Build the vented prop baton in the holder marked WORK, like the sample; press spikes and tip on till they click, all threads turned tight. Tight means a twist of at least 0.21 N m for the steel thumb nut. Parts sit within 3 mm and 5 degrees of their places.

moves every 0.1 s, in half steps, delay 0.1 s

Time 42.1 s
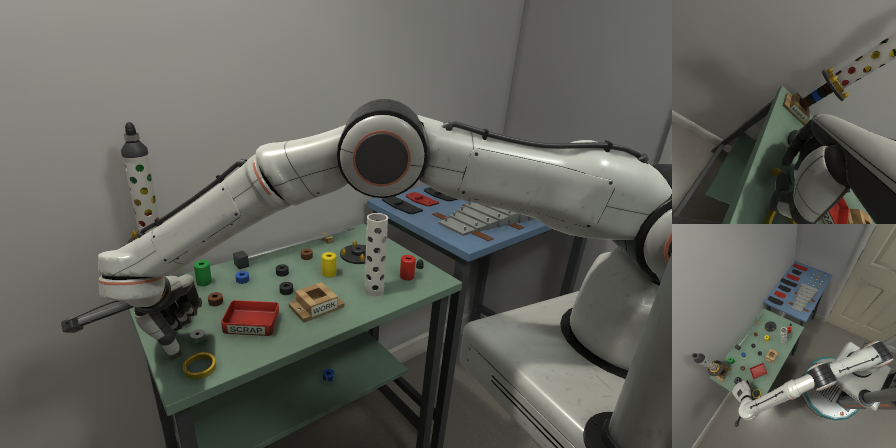C525 R420654420520597509462499592004t524548655i525586657m509562605r486557594l470555585e515541375

R503506500t500505500
Rt500504500i501495500
R503498500t500499500i500499499
Rt501502498i501496497m500500499r500500498l500500498
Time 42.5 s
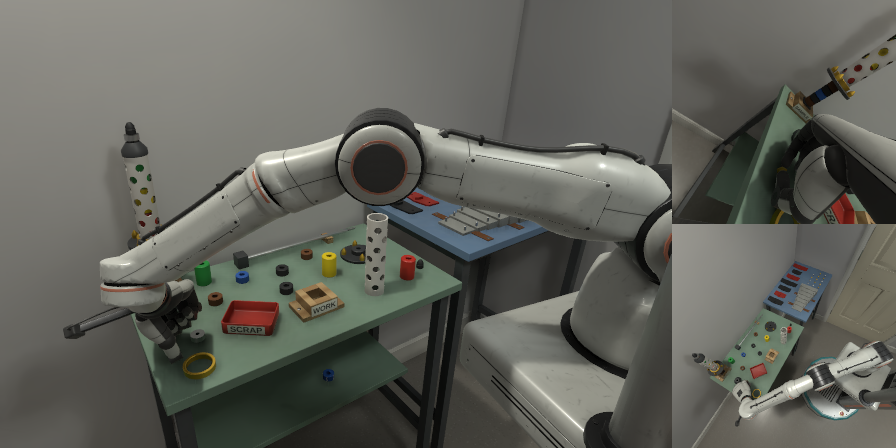C525 R419657420520597510461499592000t524552655i526581658m509562605r486557594l470555585e514542375

Rm500500497r500500496l501501497
Rt500504498i500496498m500500496l501501497
R502498499i500496499m500500496r500501496l501501497
R502488499t500504498m500500496r500501497l500501497
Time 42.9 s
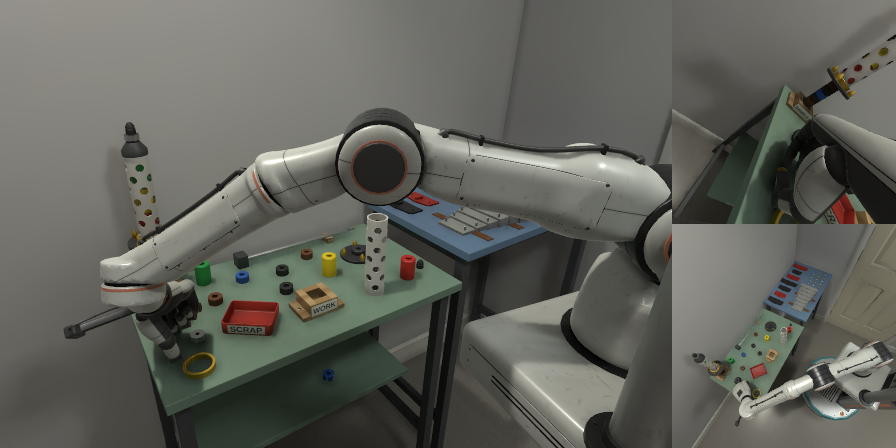C525 R419657420520597510461499592000t525552654i526580656m509562602r486557591l470556582e514542375

R502470499t501505498i501495499m500500496r500501497l500501497
R508454506t501506498i501495498m500500496r500501497
R520452520500502500500t501507497i501494497m500501497r500501497l500500498
R541458544500504500500
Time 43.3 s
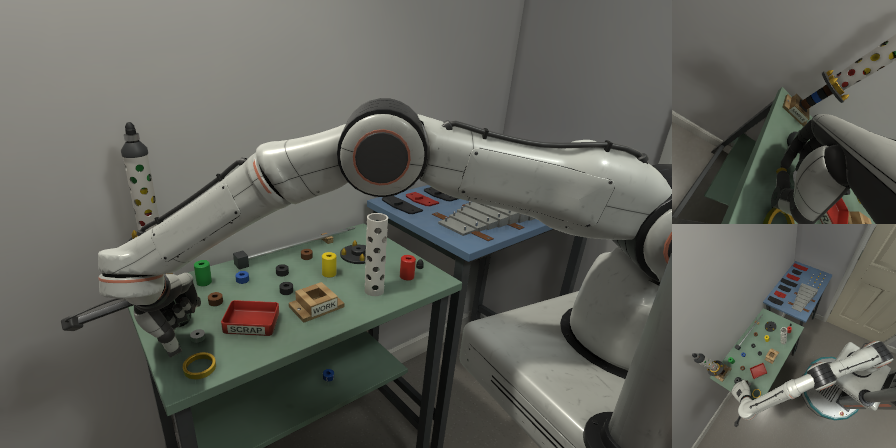C525 R420652421520597510461499592000t524552655i526579657m509562597r486558587l470557578e515538375

R565468571500506500500t501508496i501492496m500501497r499501497l500501498
R581474589500508500500
R586478592499508498500t502510496i502491496m500500497r500501497l501501498
R589478590499506498500
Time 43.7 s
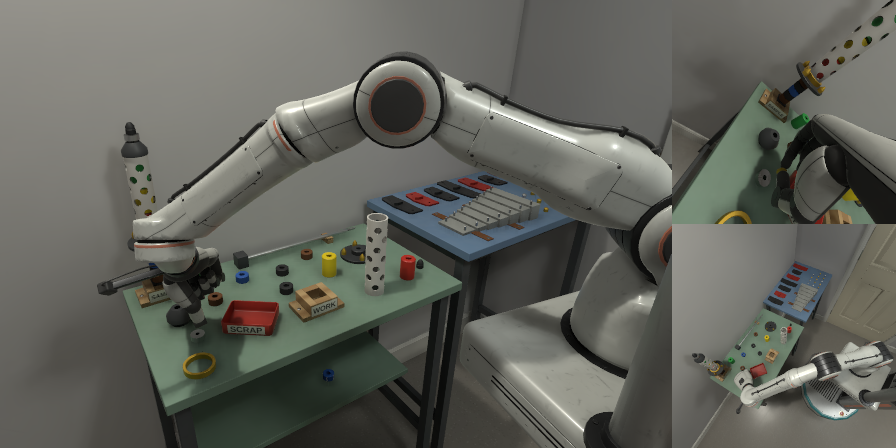C525 R432645435520598509465499594000t524552655i526579657m509563594r486559584l469558576e521525382

R593478588502508499500t502511495i502490495m500500498r500501497l501500498
R595476581502508499500m500501498l500501498
R597476580502508499500
R601476579502508499500
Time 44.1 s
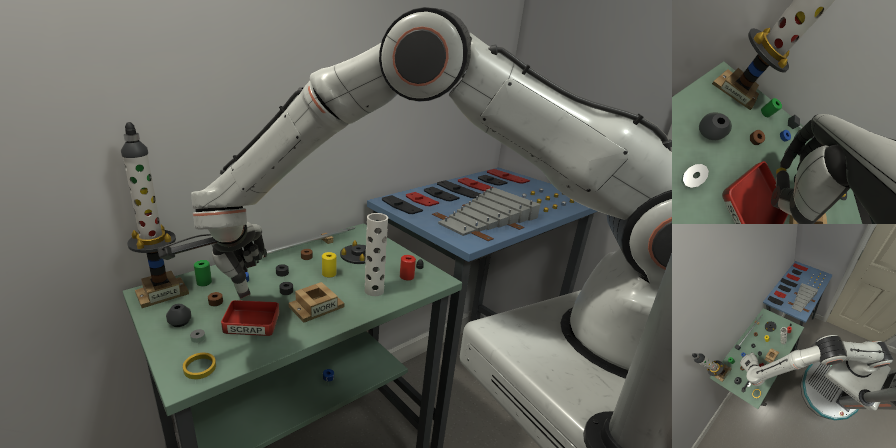C525 R451641454521598507469499595000t524552655i526579657m509563591r486560581l469559574e530513391

R601478573500508500500m500500498r500501499l500500499
R603478572500508500500
R603480575502508499500
R601488576502510499500
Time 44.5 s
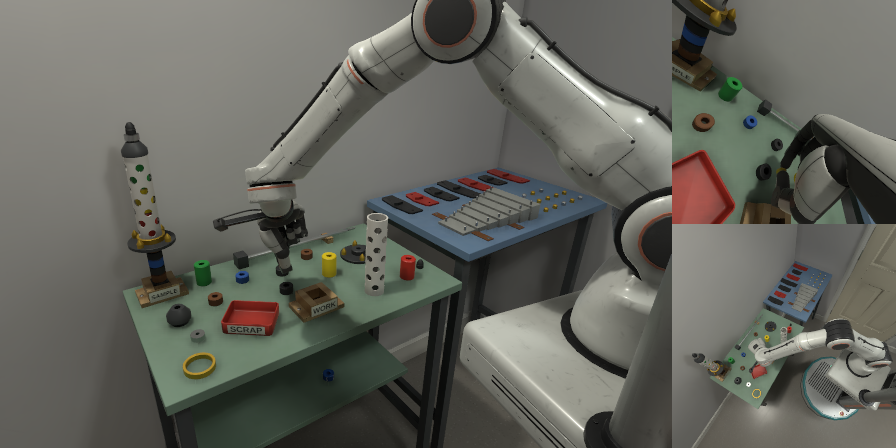C525 R473636471520598506475499597000t524552655i526579657m509564589r486561580l469559573e541504398

R601494579502510499500
R599502583502510499500
R595510584502510499500
R592518584502510499500
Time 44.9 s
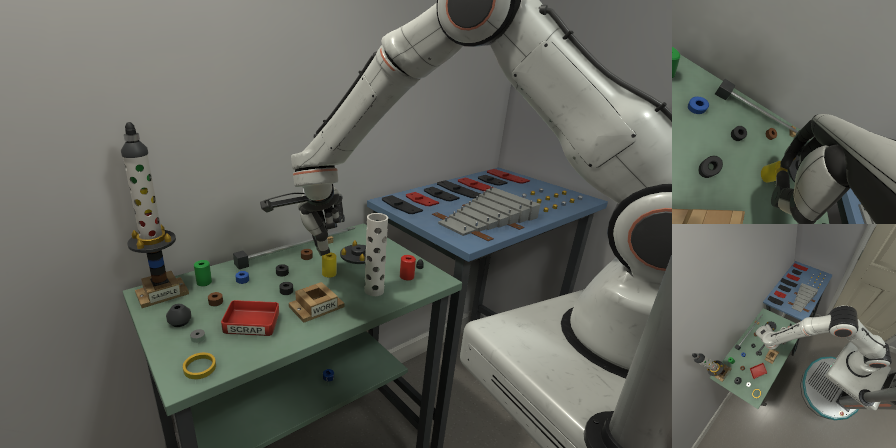C525 R494635489521598505482499598000t524552655i526579657m509564589r486561580l469559572e550500406

R589524587502510499500
R586530587503510500500
R584534586503508500500
R573534577503508500500
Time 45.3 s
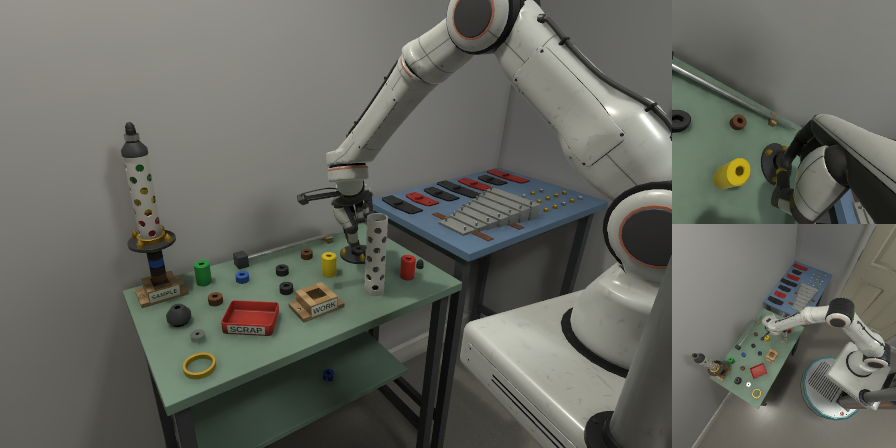C525 R514640508522598503489499599000t524552655i526579657m509564589r486561580l469559572e556504417

R561532566503508500500
R541528544
R524524524503502500500
R511518512503502500500
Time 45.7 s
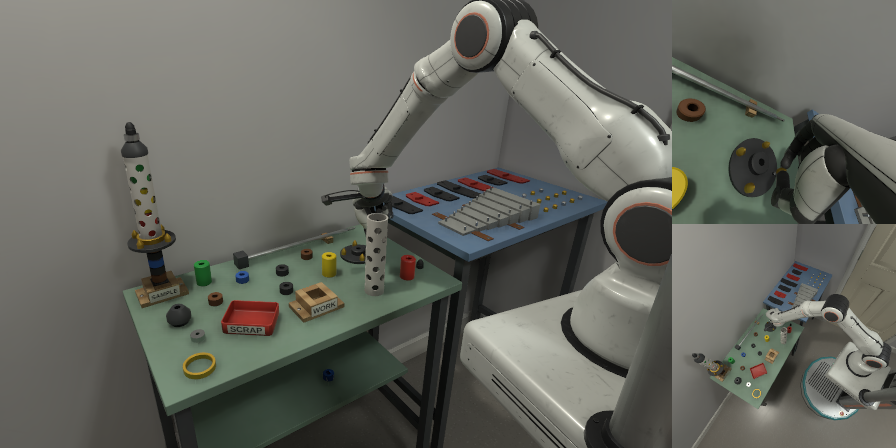C525 R527648522522598502494500600000t524552655i526579657m509564589r486561580l469559572e560511426

hold
hold
hold
hold
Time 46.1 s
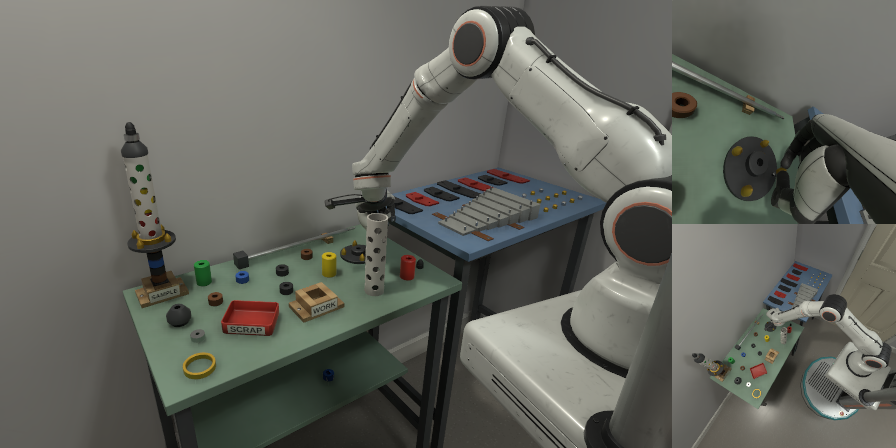C525 R528650523522598502495499600000t524552655i526579657m509564589r486561580l469559572e560513428

hold
hold
R500498497
hold
hold
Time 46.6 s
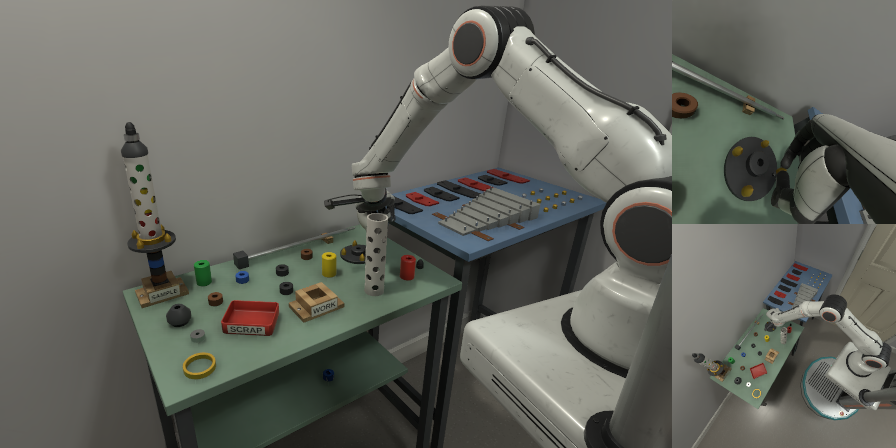C525 R528650523522598503495498600000t524552655i526579657m509564589r486561580l469559572e560513428

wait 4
R502500499503500500500t503516492i503486492
R502506499506500500500t503517491i503485491
R503510497507500502500t503518491i503484491
R502510496507500502500
